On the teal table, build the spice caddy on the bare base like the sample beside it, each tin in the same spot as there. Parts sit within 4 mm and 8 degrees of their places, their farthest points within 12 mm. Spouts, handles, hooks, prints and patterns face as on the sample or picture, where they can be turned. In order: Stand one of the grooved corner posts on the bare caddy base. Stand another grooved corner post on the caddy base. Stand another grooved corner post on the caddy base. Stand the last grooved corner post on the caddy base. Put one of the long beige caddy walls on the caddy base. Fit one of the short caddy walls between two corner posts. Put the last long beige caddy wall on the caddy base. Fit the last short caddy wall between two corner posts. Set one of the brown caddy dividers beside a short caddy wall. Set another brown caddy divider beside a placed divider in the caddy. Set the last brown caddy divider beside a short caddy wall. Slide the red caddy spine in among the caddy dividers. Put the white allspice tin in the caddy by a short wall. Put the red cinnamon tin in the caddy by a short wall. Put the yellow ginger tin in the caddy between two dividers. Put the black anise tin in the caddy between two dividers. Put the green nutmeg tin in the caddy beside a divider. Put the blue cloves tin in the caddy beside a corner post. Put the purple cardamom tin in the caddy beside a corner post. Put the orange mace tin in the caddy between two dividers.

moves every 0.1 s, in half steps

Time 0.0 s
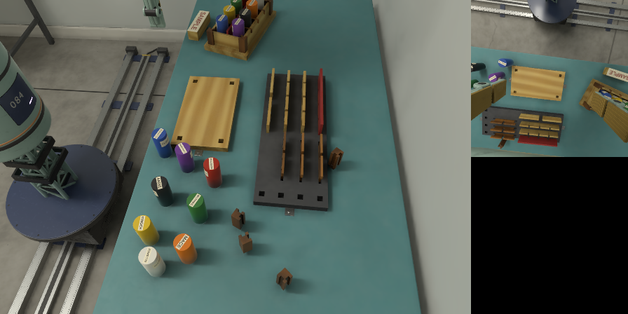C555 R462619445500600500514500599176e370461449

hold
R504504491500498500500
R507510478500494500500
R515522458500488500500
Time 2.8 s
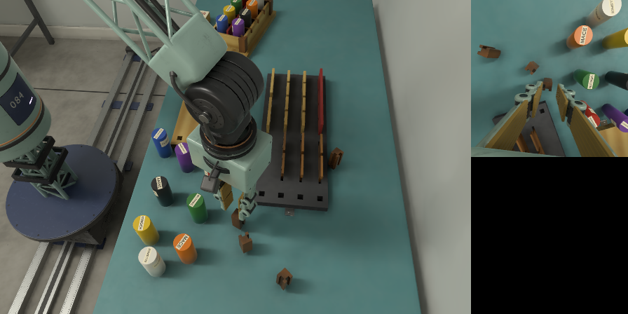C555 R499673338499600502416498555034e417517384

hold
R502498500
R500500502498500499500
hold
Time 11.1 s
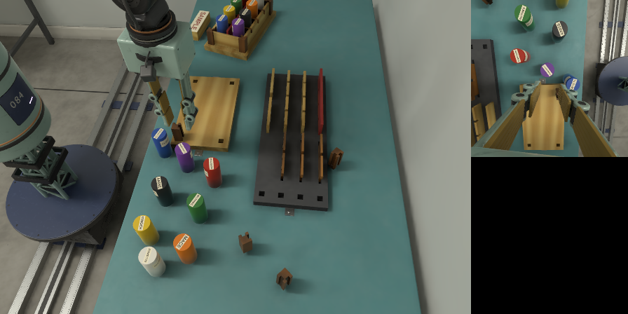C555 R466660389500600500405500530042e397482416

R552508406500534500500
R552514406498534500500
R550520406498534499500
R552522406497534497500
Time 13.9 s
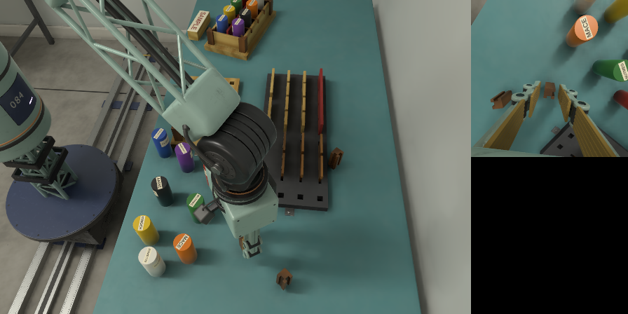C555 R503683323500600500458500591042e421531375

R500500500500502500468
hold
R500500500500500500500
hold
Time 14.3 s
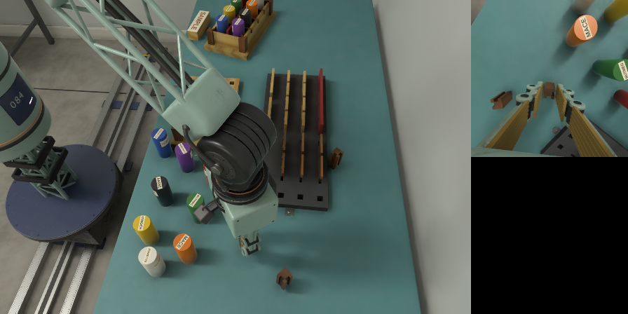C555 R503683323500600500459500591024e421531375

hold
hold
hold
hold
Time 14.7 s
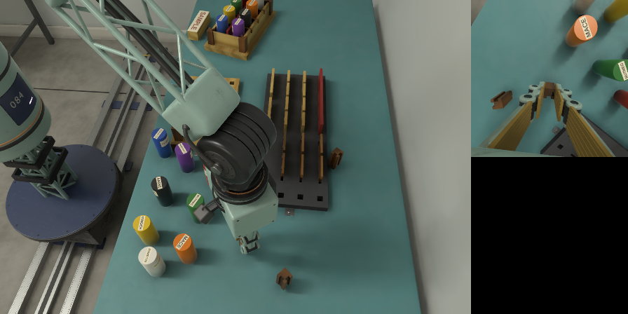C555 R503683323500600500459500591022e421531375

hold
hold
R500486500
R500470500
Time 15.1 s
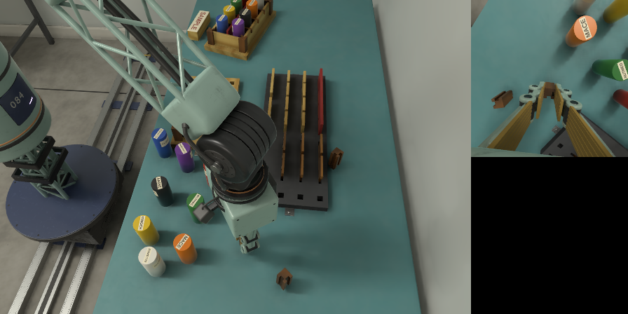C555 R503681323500600500459500591021e421530375

R500450502
R499442506500498500500
R494442528500490502500
R489446552500480502500
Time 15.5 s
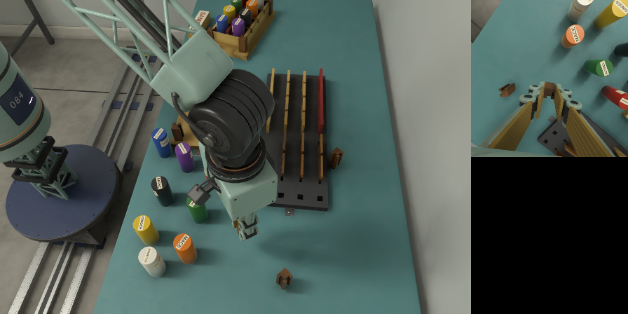C555 R502669327501600500454501589021e418522378

R487460575500472502500
R483468588500466502500
R480478593500464502500
R479480595502464501500
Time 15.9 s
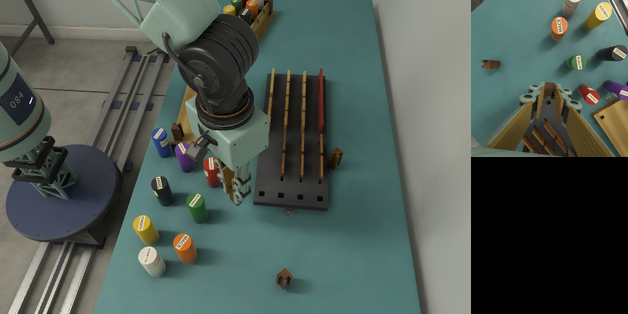C555 R498663346501600498434502575021e414509390

R481480595503464503500
R481482595503462503500
R481484595503464503500
R479486593503464503500
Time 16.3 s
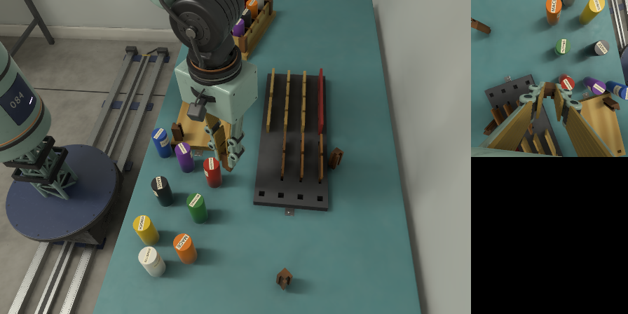C555 R494659366501600498416502554021e411500402

R481488595504464501500
R483496594504464501500
R481506595503464503500
R482520592503464503500
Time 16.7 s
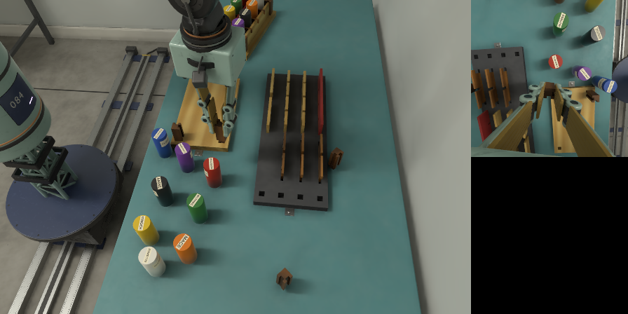C555 R490659386501600499404501529021e409493413

R484540582502468501500
R487558567502474501500
R492568543502484501500
R496564519502492500500
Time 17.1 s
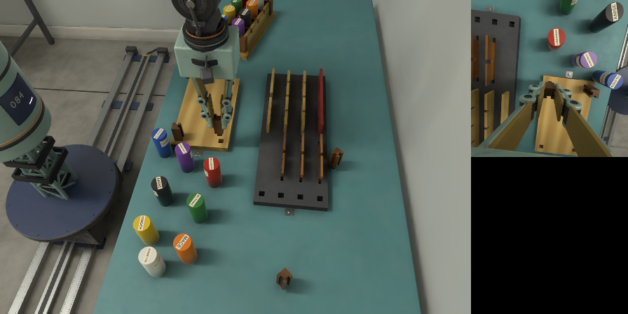C555 R487671398500600499401500513021e413496420

R499548506
R500530502
R500512500
hold
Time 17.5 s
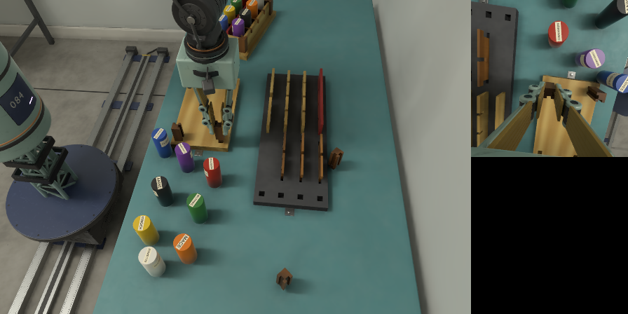C555 R487677399501600500401501513021e417499419

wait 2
R498502500
R498504500
R498508500
R500512500
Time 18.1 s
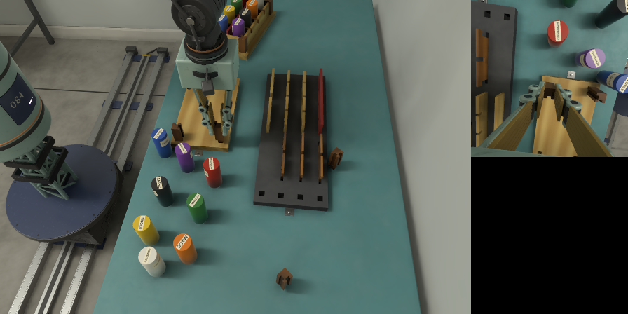C555 R487678399500600500401500513021e417500419

R500516500
R500518500
R500522500
R500526500
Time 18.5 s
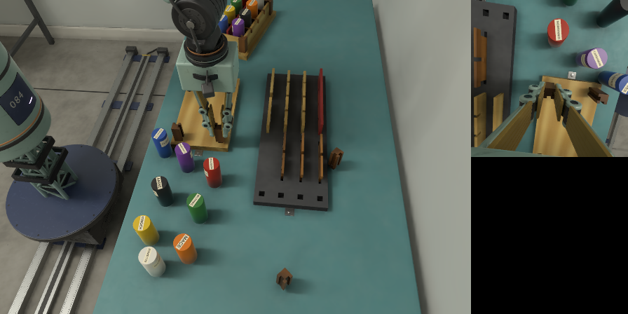C555 R487679399501600500401501513021e418501418

R500528500
R500528500
R500530500
R500530500
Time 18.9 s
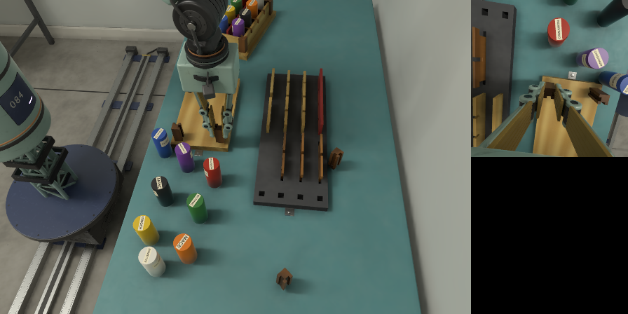C555 R487680399501600500401501513021e419502418

R498530500
hold
hold
hold
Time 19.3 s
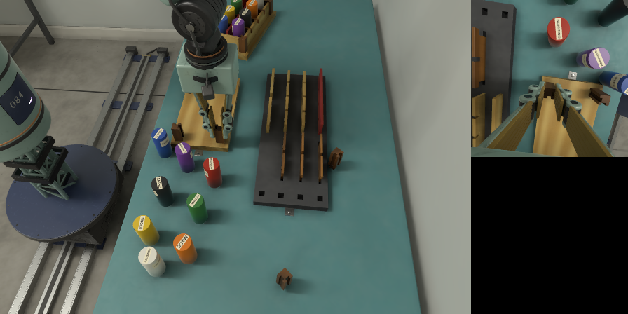C555 R487681399501600500401501513021e419502418

R500530500
R500534500
R500536500
R498534500
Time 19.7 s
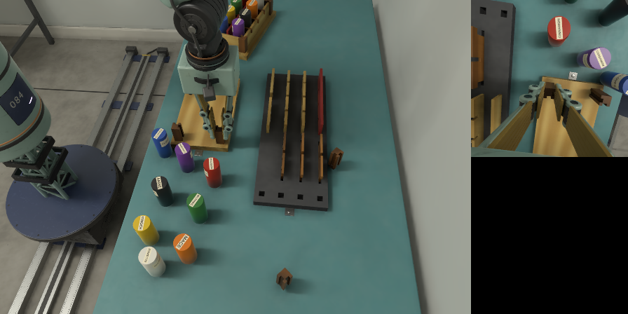C555 R487682399500600500401500513021e420503418

R498534500
R498536500500500500500
R498538500
hold
R498540500
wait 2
R498528500
R498516500
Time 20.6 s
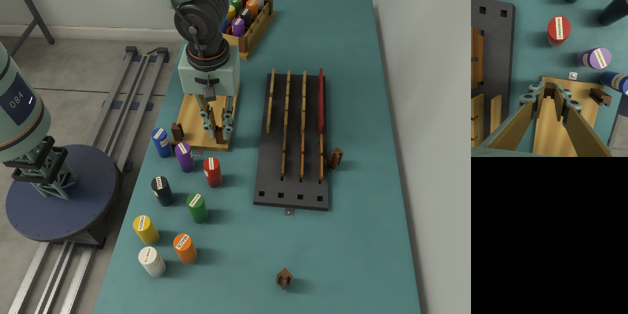C555 R487682399500600500401500513021e420503418

R498508500
R498504500
R498500500
R498498500500500500516
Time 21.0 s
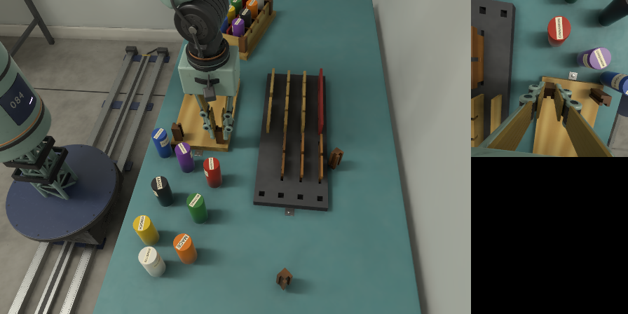C555 R487682399500600500401500513021e419502418

hold
hold
hold
hold
hold
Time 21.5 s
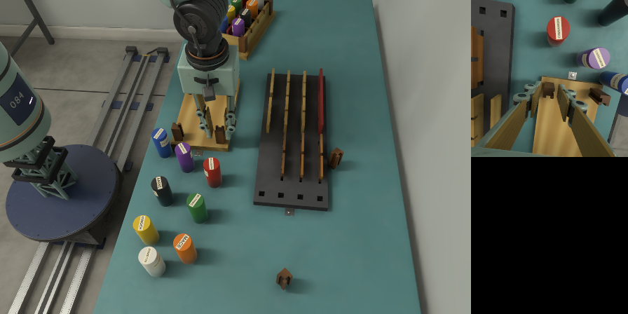C555 R487681399500600500401500513038e419502418

R500486500
R500468500
R500446500
R503440493500502500500
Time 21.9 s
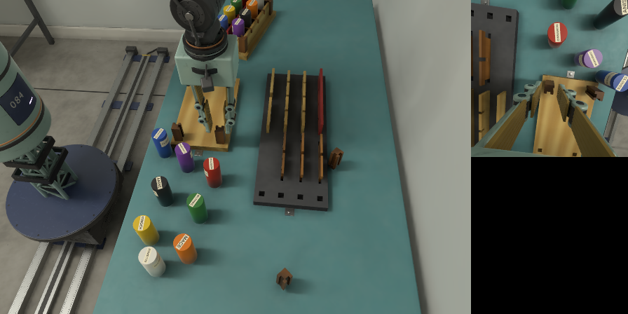C555 R487673399501600500401501513038e416498419

R512448471500506500500
R521464442500512502504
R530486415500518502500
R534498400500522500500
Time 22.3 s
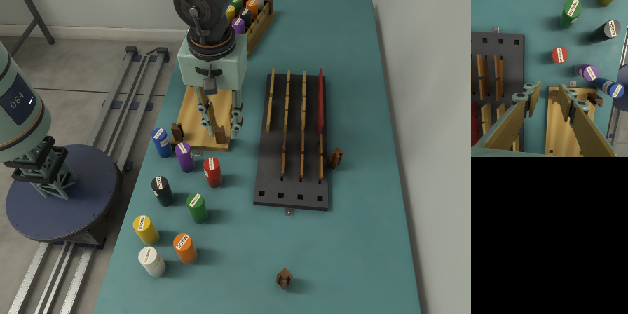C555 R492666385500600500403500523042e413497414

R537506393500524500500
R539510392500524500500
R539512392498524499500
R539512392498524499500
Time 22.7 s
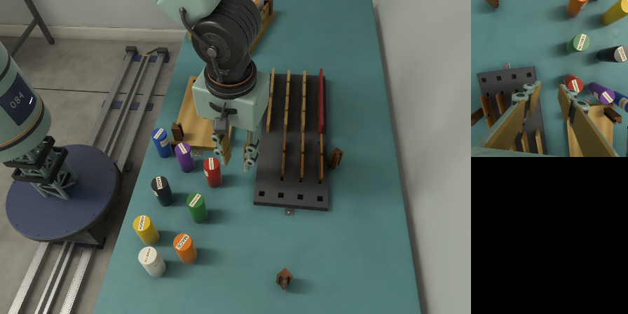C555 R500668363499600501408499540042e417507401

R539510392497524497500
R539512392497524497500
R537510393495524497500
R539512392495522497500
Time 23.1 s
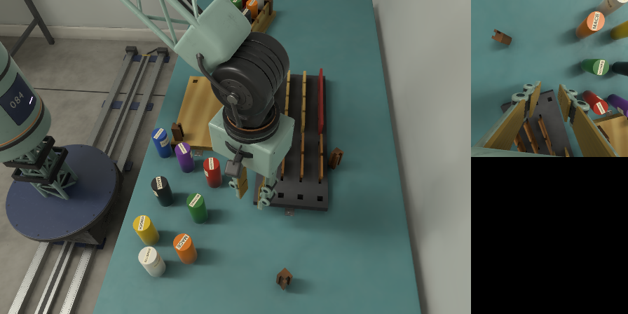C555 R509669340499600501417499555042e421520388

R539512392496522499500
R539512392498524499500
R539512394497524497500
R536512397495522497500
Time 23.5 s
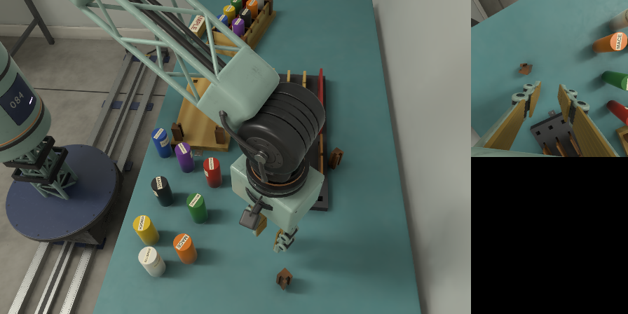C555 R517671318499600502427498569042e426537375

R531510411495520497500
R526510428495516497500
R519508448495510497500
R515506466497506497500
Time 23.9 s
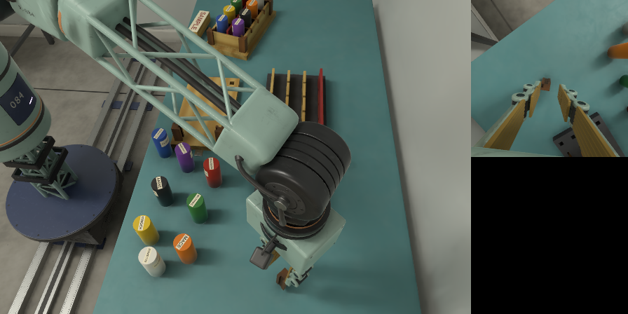C555 R522673304499600501434499576042e428554367

R509504484497504497500
hold
hold
hold
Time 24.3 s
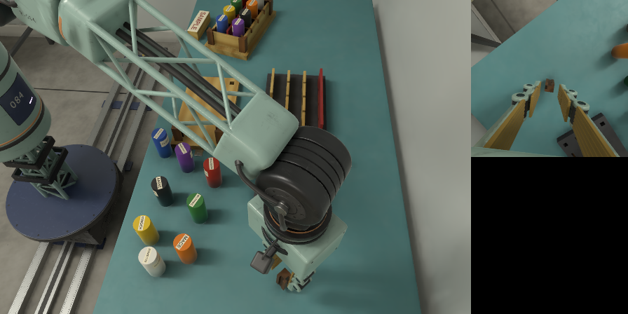C555 R523673303500600500435500576042e428555366

hold
R500510500
R500524500
R500540500
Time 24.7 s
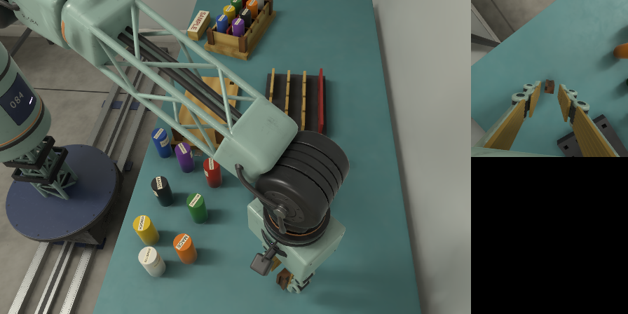C555 R523676303500600500435500576042e429556366

R500544500
R500538500
R500524500
R500508500
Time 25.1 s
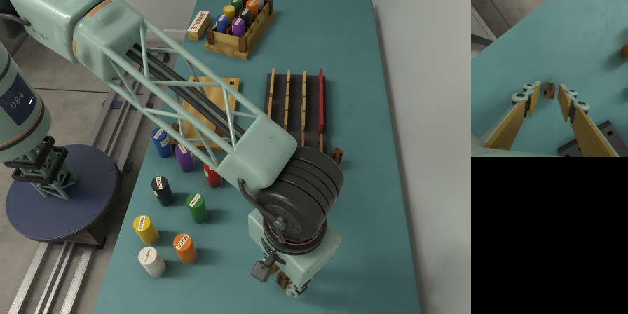C555 R523683303500600500435500576042e430560365

hold
hold
R502500500500500500469
hold
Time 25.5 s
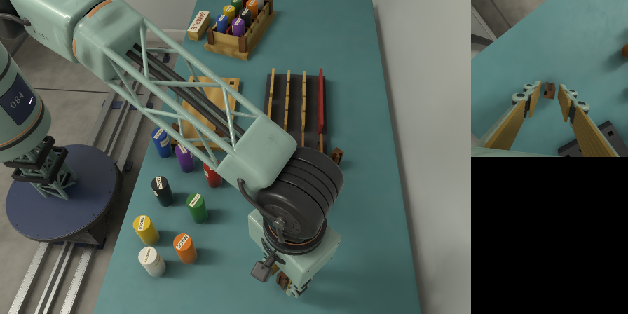C555 R523683303500600500435500576042e430560365

hold
hold
hold
hold
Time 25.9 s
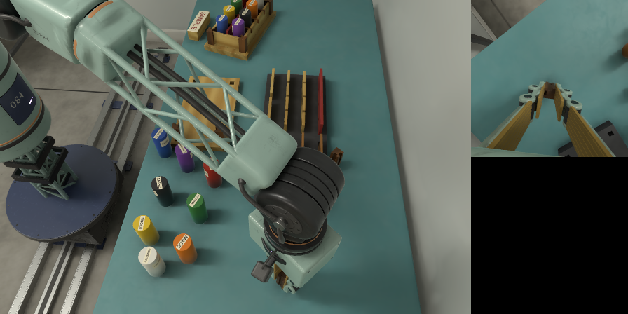C555 R523683303500600500435500576022e430560365

hold
hold
hold
hold
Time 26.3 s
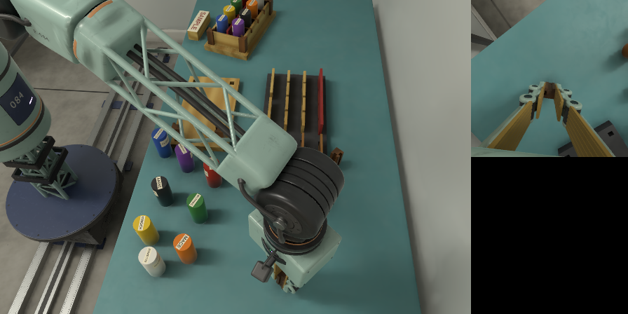C555 R523683303500600500435500576021e430560365

R500486500
R498468500
R499446502
R498440509500502500500
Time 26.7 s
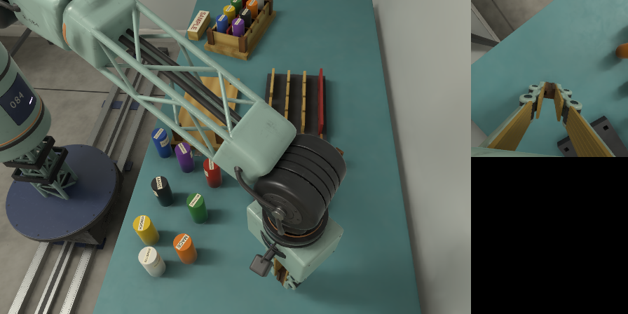C555 R523675303501600499436501576021e429556366

R494446536500506502500
R488460564500510502500
R484476590500514502500
R481490603500516502500
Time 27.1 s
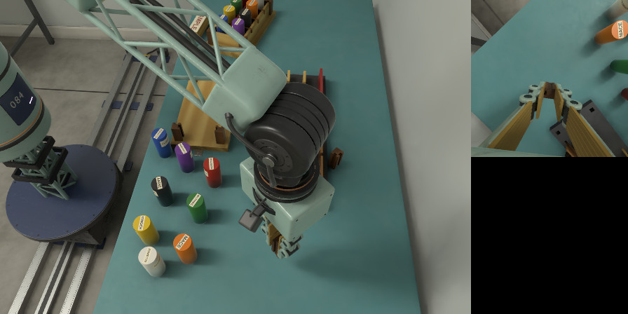C555 R520668318501600499442502582021e426540374

R481498611502516501500
R481500611503516503500
R480500609503516503500
R480502609503518503500
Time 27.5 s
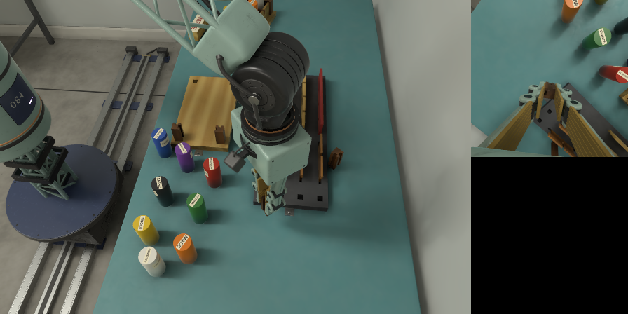C555 R515668342501600498453502588021e424525388

R480500609504518501500
R482500609504516501500
R480500609503516503500
R483502611503518503500
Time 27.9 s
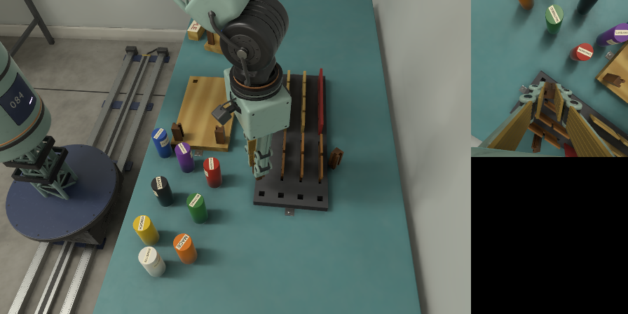C555 R511669365501600498465502594021e423514400

R483502611503516503500
R480502609504516501500
R480502609504516501500
R482500609502518501500
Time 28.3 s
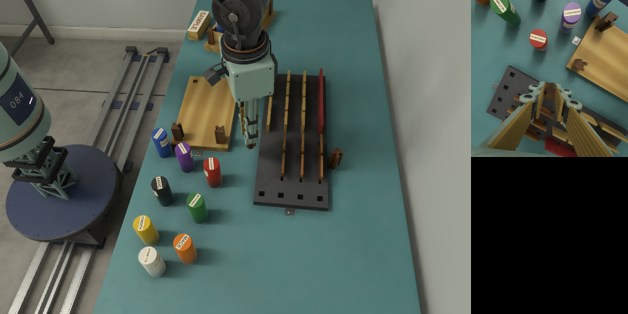C555 R507669389501600499477502597021e422506414

R482502609503518503500
R482502609502516501500
R482502609504516501500
R481502611504516501500
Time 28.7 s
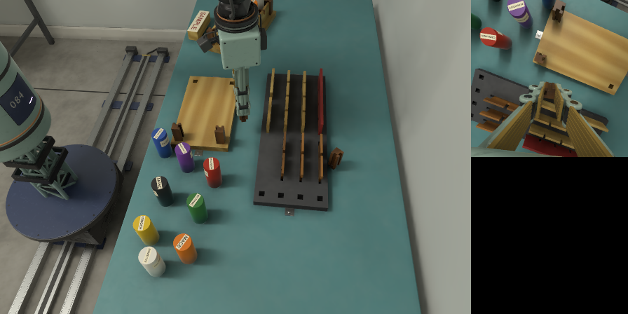C555 R503669412501600499490502599021e421501427

R482502609502516501500
R482500609502516501500
R481502611502518501500
R480502609504518501500
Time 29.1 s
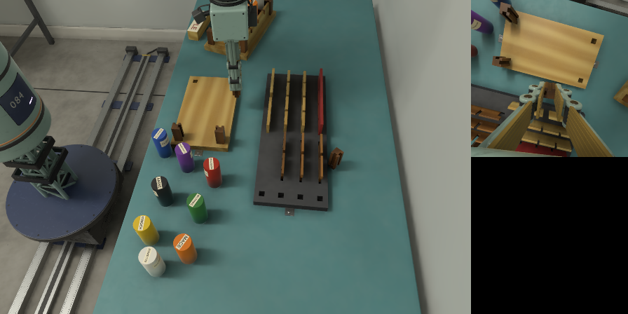C555 R498670436501600498503502600021e419498441

R483504605504516501500
R483508594504514501500
R488520573502510501500
R492528547502506501500
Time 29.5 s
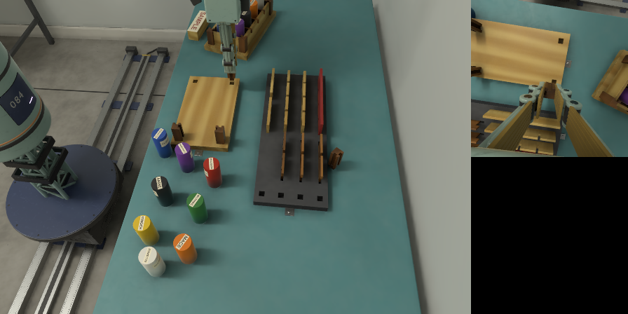C555 R495673454500600498512502599021e419497453

R497532521
R499526504
R500514498
hold
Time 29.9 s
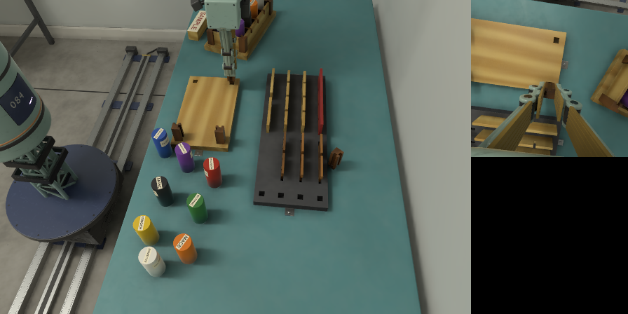C555 R494677455500600500513500599021e422500454

R500500500
hold
hold
hold
hold
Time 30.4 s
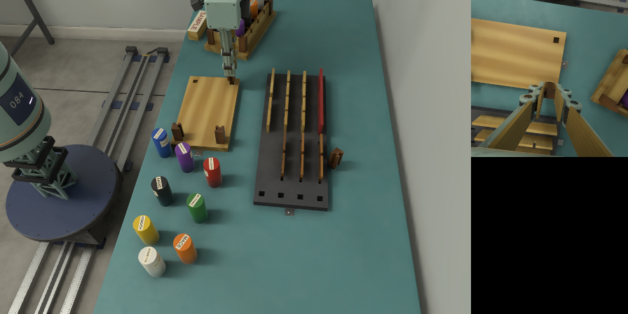C555 R494677456500600500512500599021e422500454

R500504500500502500500
R500508500
R502514500
R500516500
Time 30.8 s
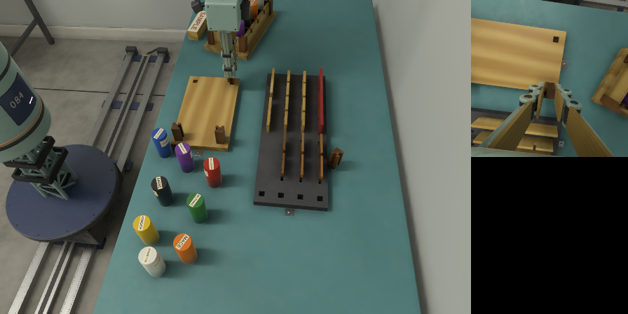C555 R495679456500600500513500599021e423501454

R500518500
R500522500
R500524500
R500524500
